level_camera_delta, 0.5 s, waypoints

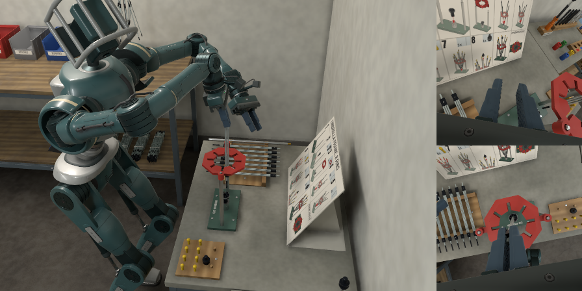R 12 767 1211, 26 96 -5, -12 -2 -99, 4. L 117 885 1358, 40 58 -71, -74 -26 -62, 21. Base. Camera 1149, -1 58 82, 100 2 0

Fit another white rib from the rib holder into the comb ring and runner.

R502521500500500500496 L531621516541448531500 B500500500
